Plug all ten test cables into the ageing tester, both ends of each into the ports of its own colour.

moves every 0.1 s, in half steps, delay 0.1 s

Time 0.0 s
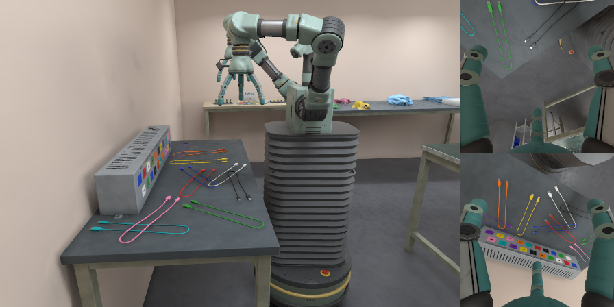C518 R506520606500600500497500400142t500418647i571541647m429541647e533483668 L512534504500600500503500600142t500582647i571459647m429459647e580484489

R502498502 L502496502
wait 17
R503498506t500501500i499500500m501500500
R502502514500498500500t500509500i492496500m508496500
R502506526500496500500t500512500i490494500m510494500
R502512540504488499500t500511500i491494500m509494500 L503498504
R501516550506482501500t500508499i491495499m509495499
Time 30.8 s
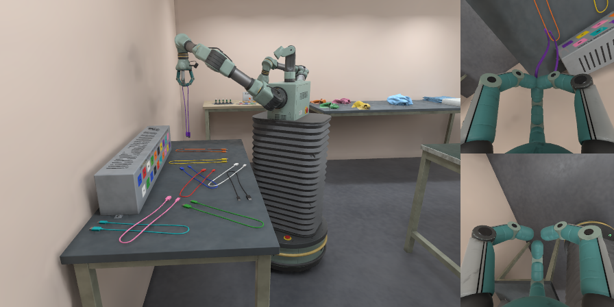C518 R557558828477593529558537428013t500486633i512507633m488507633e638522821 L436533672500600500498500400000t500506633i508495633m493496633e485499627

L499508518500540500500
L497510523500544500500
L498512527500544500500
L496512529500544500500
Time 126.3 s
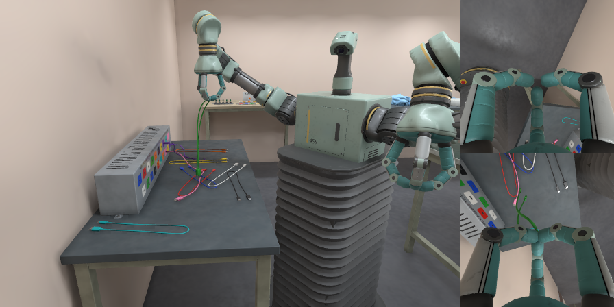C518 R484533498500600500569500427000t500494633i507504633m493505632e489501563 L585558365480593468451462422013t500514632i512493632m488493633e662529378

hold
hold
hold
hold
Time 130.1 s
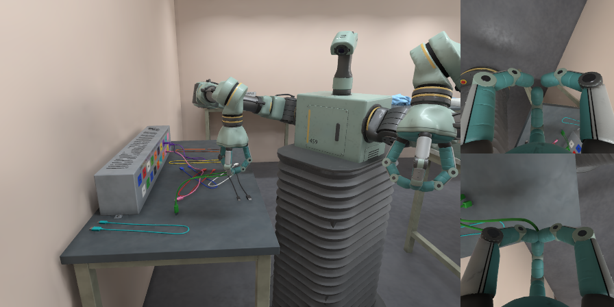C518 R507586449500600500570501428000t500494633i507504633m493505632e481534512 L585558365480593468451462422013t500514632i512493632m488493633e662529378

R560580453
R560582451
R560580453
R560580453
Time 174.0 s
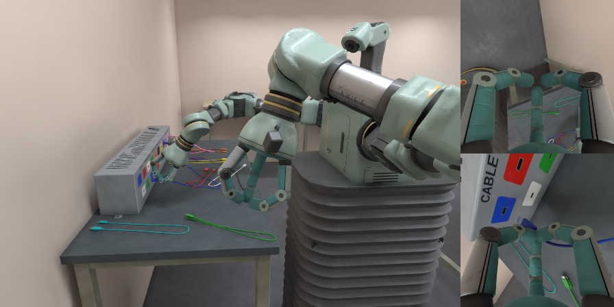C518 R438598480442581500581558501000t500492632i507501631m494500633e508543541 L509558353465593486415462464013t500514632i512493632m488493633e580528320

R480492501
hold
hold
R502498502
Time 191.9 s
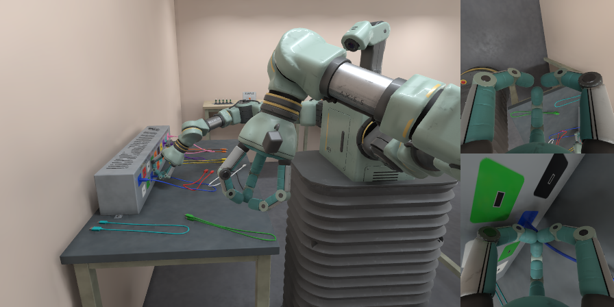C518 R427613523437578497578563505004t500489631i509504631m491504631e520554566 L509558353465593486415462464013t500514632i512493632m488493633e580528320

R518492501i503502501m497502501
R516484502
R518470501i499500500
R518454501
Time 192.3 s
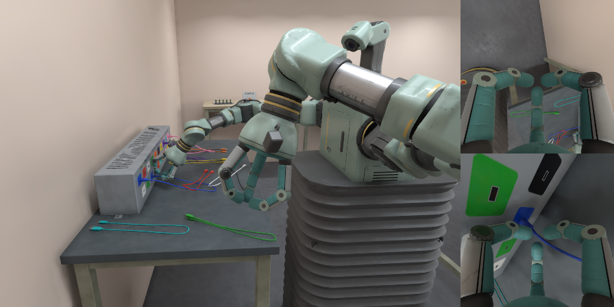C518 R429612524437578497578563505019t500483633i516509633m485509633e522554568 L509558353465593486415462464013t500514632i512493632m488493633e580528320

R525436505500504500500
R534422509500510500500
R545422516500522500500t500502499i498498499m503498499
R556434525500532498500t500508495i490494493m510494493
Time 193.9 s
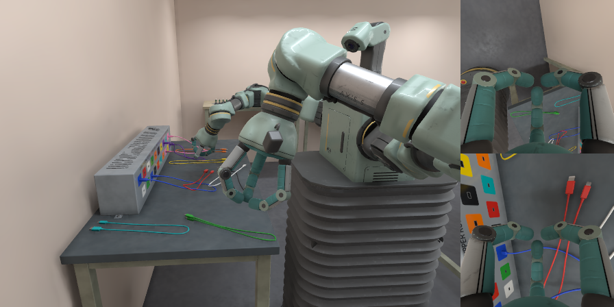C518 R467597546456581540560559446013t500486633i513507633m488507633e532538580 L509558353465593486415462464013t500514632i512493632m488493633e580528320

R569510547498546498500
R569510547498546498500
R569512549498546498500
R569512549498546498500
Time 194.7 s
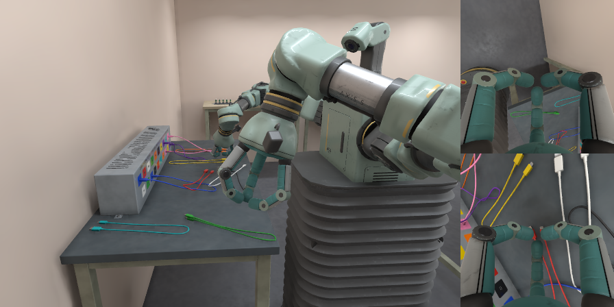C518 R492602564486582555520557420013t500486633i513507633m488507633e542537587 L509558353465593486415462464013t500514632i512493632m488493633e580528320

R567512547498546500500e531498522
R567514547498548500500
R565518546498548500500
R559522544498546500500
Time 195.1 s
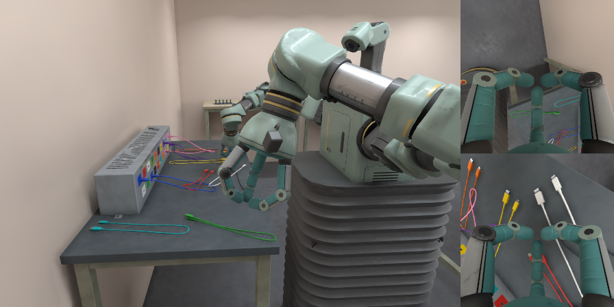C518 R503604571500583556500556417013t500486633i513507633m488507633e547537591 L509558353465593485415462464013t500514632i512493632m488493633e580528320

R552526537498546500500
R541530531498546500500
R529536520498540500500
R518540514498530500500
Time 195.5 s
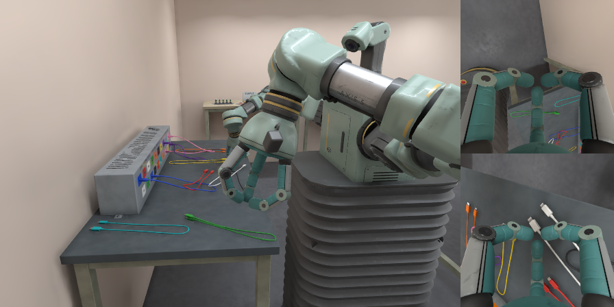C518 R513610578516584552474554420013t500486633i513507633m488507633e552542595 L509558353465593485415462464013t500514632i512493632m488493633e580528320

R509534505498518500500
R504520501
hold
R502500500
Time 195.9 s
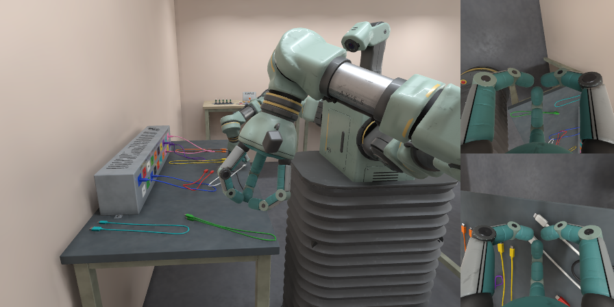C518 R515615579522584549466554423013t500486633i513507633m488507633e552545595 L509558353465593485415462464013t500514632i512493632m488493633e580528320

hold
hold
R506510503498502502500
R513522506494502503500
R515532506492502503500
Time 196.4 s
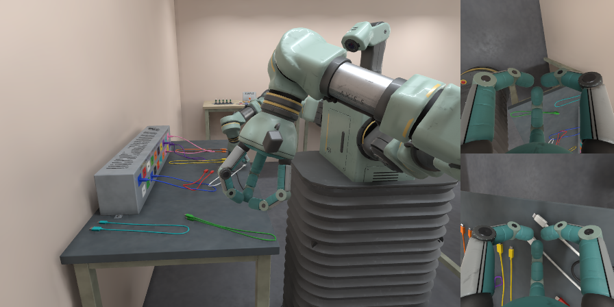C518 R515617579522585548465553423013t500486633i513507633m488507633e553546595 L509558353465593485415462464013t500514632i512493632m488493633e580528320

R513534506492502503500
R506530503
R504524501t500505500i496498500m504498500
R502516500
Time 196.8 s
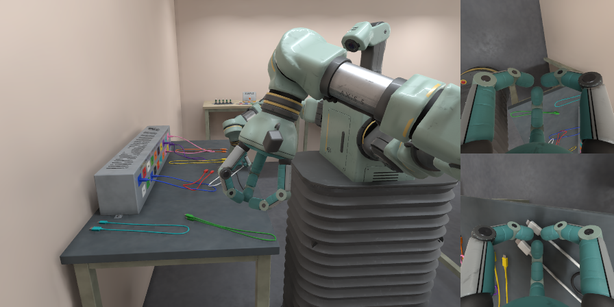C518 R516622580521587545463549421013t500486633i513507633m488507633e555549596 L509558353465593485415462464013t500514632i512493632m488493633e580528320

R502512498t500505500i495498500m505498500
R500506498t500505500i495498500m505498500
R502506498t500505500i500501500m501501500
hold
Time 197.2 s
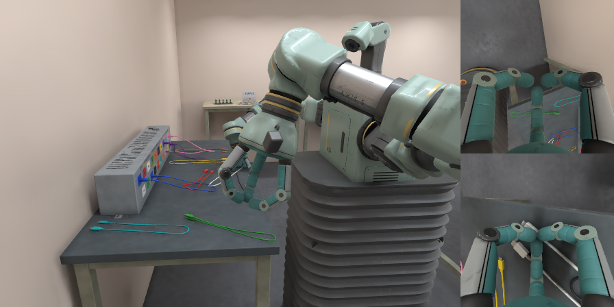C518 R516624580521587545463549421004t500490633i509504633m491504633e555550596 L509558353465593486415462464013t500514632i512493632m488493633e580528320

R502508500t500501500i498500499m502500499
R502508500t500506495i489494492m511494492
Rt500512490i480489483m519489483
Rt500517485i476487476m524487475
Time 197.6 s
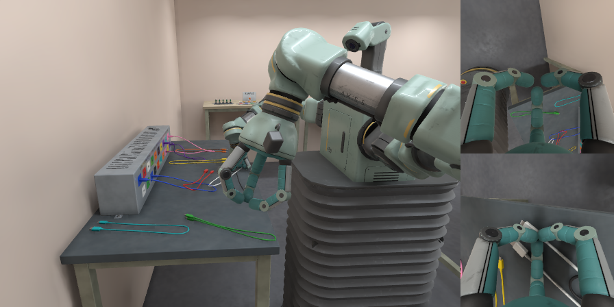C518 R516624579521587545463549421000t500493632i508503632m493503632e554550596 L509558353465593486415462464013t500514632i512493632m488493633e580528320

Rm523488477
R505502503t500516487i477489477m523489477
R505498503
R505496503
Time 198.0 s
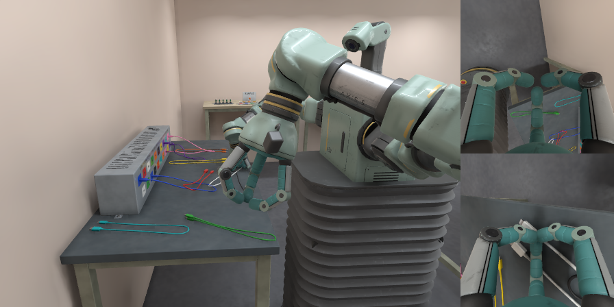C518 R516624579521587544463549421000t500494631i507502631m493502631e554550596 L509558353465593486415462464013t500514632i512493632m488493633e580528320

R505494503t500516486
hold
R502492502t500516486
R502492500
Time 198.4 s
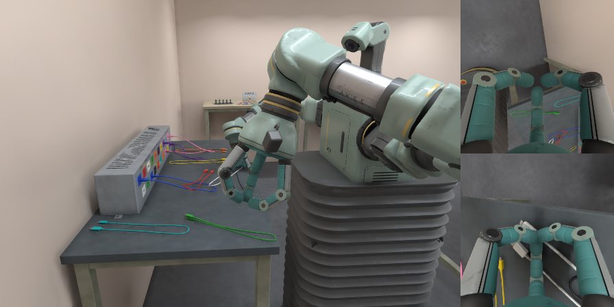C518 R516624579521587545463549421000t500494631i507502631m493502632e555550596 L509558353465593485415462464013t500514632i512493632m488493633e580528320

R500488500
R502482500
R502474500
R502466500
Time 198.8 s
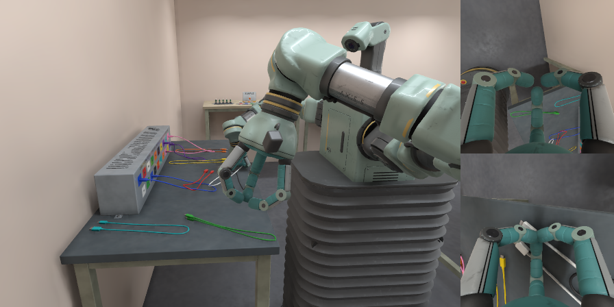C518 R516621579521587545463549421000t500494631i507502631m493502632e555549596 L509558353465593485415462464013t500514632i512493632m488493633e580528320

R502464500
R502468500
R502476500 L502498500
R502484500
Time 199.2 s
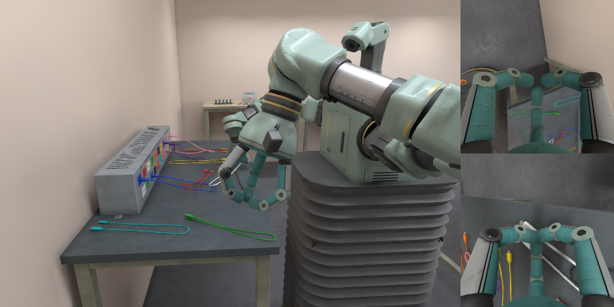C518 R516616579521587545463549421000t500494631i507502631m493502632e556546597 L509558353465593485415462464013t500514632i512493632m488493633e580528320

hold
hold
hold
R500478502500490500500
R498454500500480500500
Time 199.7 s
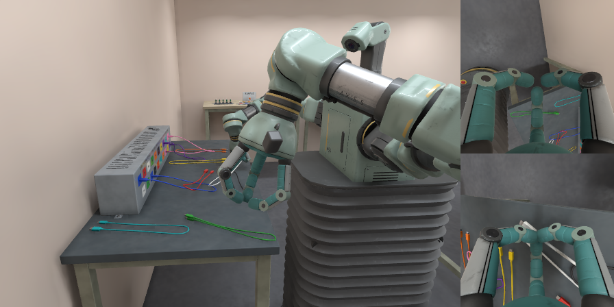C518 R516615579521587545463549421000t500494631i507502631m493502632e556546597 L509558353465593485415462464013t500514632i512493632m488493633e580528320

R494422499500468500500
R488402498502460500500
R475390493502456500500
R458388490502454500500
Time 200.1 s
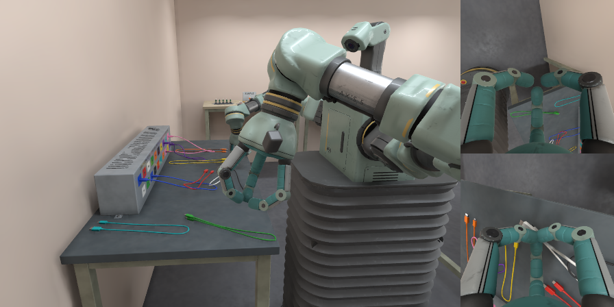C518 R515605579514587548476549416000t500494631i507502631m493502632e558541598 L509558353465593485415462464013t500514632i512493632m488493633e580528320

R437396482502454500500e477436477
R420408479502454500500
R407424472502454500500
R399438468502454500500
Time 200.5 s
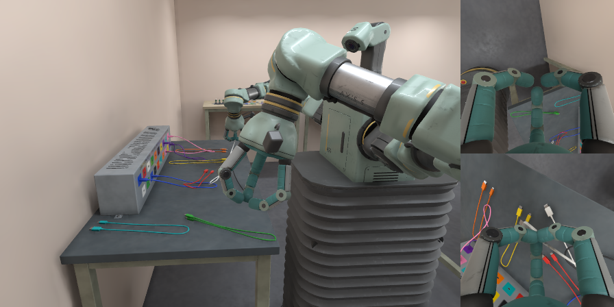C518 R505587577500586550500550414000t500494631i507502631m493502632e556531595 L509558353465593485415462464013t500514632i512493632m488493633e580529320

R395454458502452502500
R394466448502452502500
R400476433502452502500
R406484422502454502500
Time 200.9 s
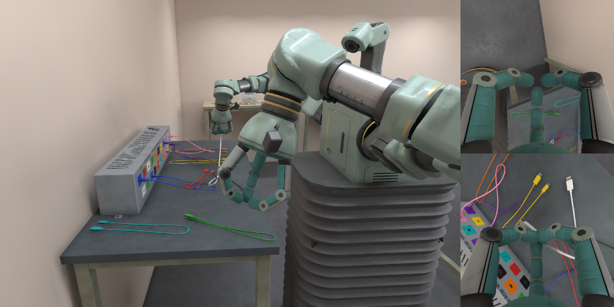C518 R486578570486586550524551417000t500494631i507502631m493502632e547525588 L509558353465593485415462464013t500514632i512493632m488493633e580529320

R419492410500454502500
R428498403500454502500
R437506396500452502500
R444512391501452504500
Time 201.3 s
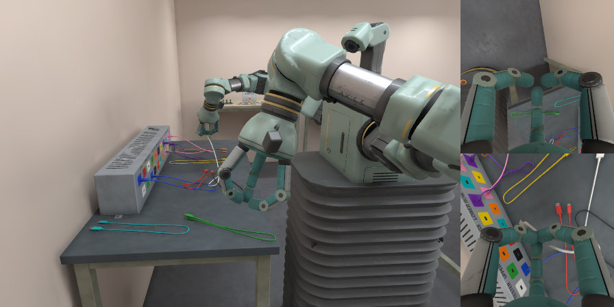C518 R471577556473585545545552427000t500494631i507502631m493502632e536524579 L509558353465593485415462464013t500514632i512493632m488493633e580529320

R448518388501454504500
R452520388500454502500
R452524389500454502500
R453528391500452502500
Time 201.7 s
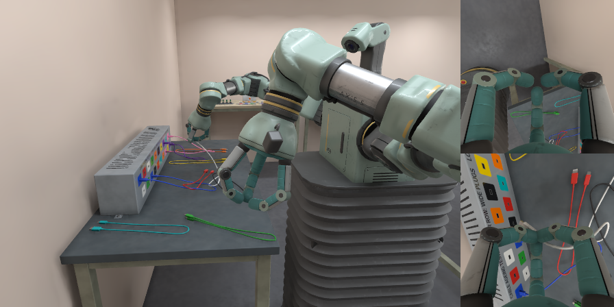C518 R460580536461585536562553443000t500494631i507502631m493502632e527526570 L509558353465593485415462464013t500514632i512493632m488493633e580529320

R453538393500452502500
R451546398500454502500
R452556404500454502500
R451564412499454504500
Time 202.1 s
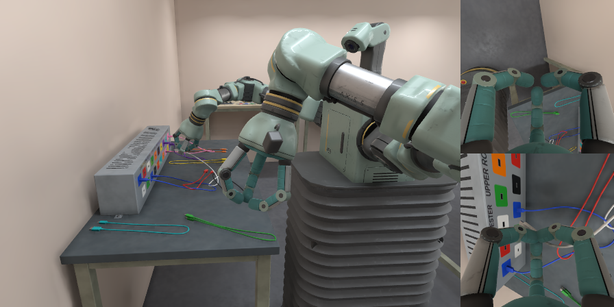C518 R450587515451584523577554465000t500494631i507502631m493502632e518532559 L509558353465593485415462464013t500514632i512493632m488493633e580529320

R453576420499452504500
R456584427498452502500m524488476
R461584435500452502500
R465578440500456502500
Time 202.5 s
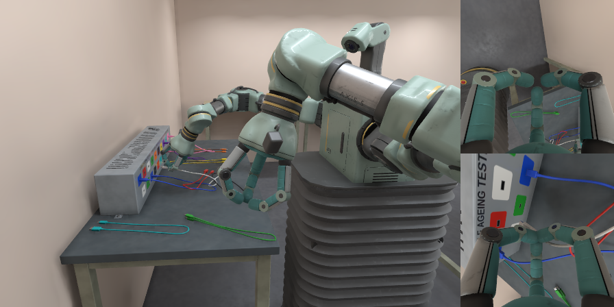C518 R442601500446584508583555488000t500494631i507502631m493502632e513543553 L509558353465593486415462464013t500514632i512493632m488493633e580529320

R471564448498468502500
R474546455
R476526471498494502500
R478510485
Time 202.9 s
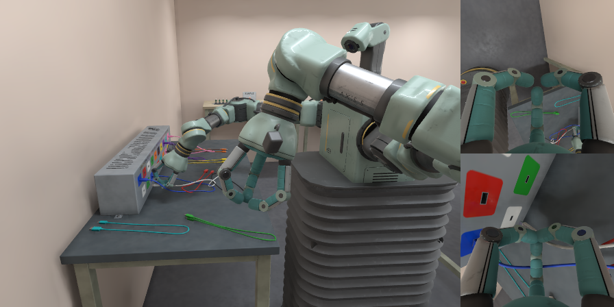C518 R436611491445583498583555502000t500494631i507502631m493502632e510551547 L509558353465593486415462464013t500514632i512493632m488493633e580529320

R485502496
R492498501
hold
hold
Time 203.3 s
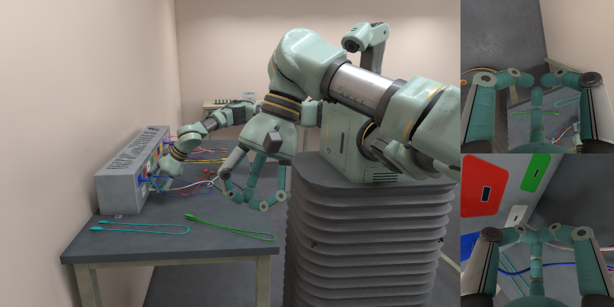C518 R433613489444583498583556503000t500494631i507502631m493502632e510552545 L509558353465593486415462464013t500514632i512493632m488493633e580529320

R502496502
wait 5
R499496504
R496496503
R492496503
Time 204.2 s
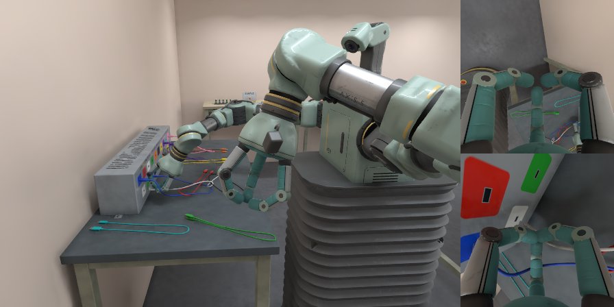C518 R433612490444583498583556503000t500494631i507502631m493502632e510552545 L509558353465593486415462464013t500514632i512493632m488493633e580529320

R492498501
R492498503
R494498501
R496500501
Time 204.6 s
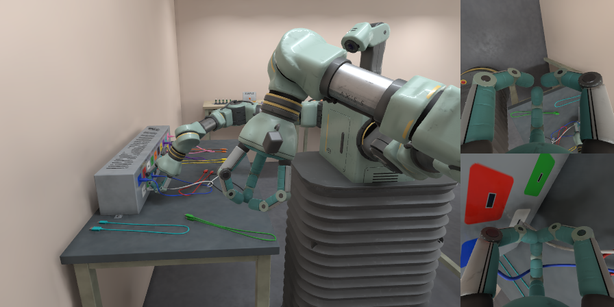C518 R431612490444583498583556502000t500494631i507502631m493502632e509552544 L509558353465593486415462464013t500514632i512493632m488493633e580529320

R496502499
R497506496e496498486
R497506496e496498486
R497504496e496504486
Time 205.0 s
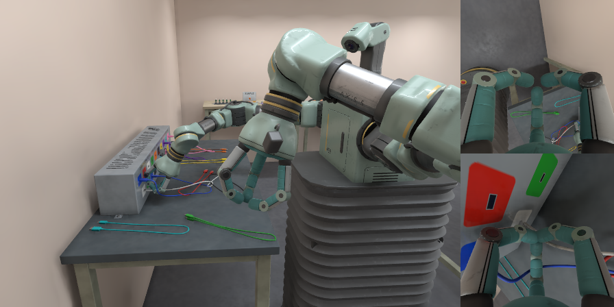C518 R430613489444583498583556503000t500494631i507502631m493502632e509552543 L509558353465593486415462464013t500514632i512493632m488493633e580528320

R496502501e496506488
R492498501e496508488
R490492501t500516486
R490492501
